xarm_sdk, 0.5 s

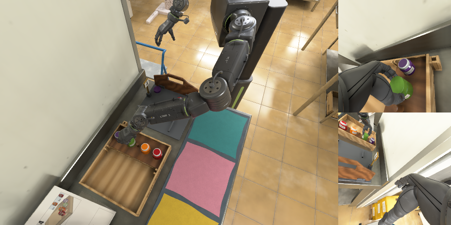R 378 -29 222, 0 0 -100, 92 39 0, 81, tips 13 -10 103, 18 89 104, 3 90 105, -11 90 102, -24 88 86. L 585 496 81, -1 0 -100, -96 -29 1, 36, tips 13 -14 104, 20 -63 105, 5 -63 105, -8 -36 47, -18 -35 43. Base. Camera 381 839 857, 0 -53 -85, -100 5 -3
right.set_servo_cartesian([378.4, -28.9, 222.5, 180.0, 0.2, 113.0])
right.set_gripper_position(850)
right.move_thumb(12.5, -10.4, 103.3)
right.move_index(17.7, 89.0, 104.3)
right.move_middle(3.3, 89.6, 105.3)
right.move_ring(-10.5, 89.9, 102.2)
right.move_little(-23.7, 87.9, 85.8)
left.set_servo_cartesian([584.6, 496.0, 80.5, 179.6, 0.2, -73.0])
left.set_gripper_position(383)
left.move_thumb(12.5, -14.4, 104.3)
left.move_index(19.8, -63.4, 105.1)
left.move_middle(5.2, -63.3, 104.8)
left.move_ring(-8.3, -35.9, 47.1)
left.move_little(-18.1, -35.1, 43.0)
base.move(0.0, 0.0, 0.0)

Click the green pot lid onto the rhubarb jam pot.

right.set_servo_cartesian([378.1, -29.2, 222.6, 180.0, 0.2, 113.0])
left.set_servo_cartesian([583.9, 496.4, 74.9, 179.6, 0.2, -73.0])
left.set_gripper_position(218)
left.move_thumb(17.5, -57.4, 85.8)
left.move_index(17.8, -41.1, 99.1)
left.move_middle(4.0, -40.3, 95.8)
left.move_ring(-8.8, -35.4, 46.9)
left.move_little(-17.8, -35.1, 43.1)
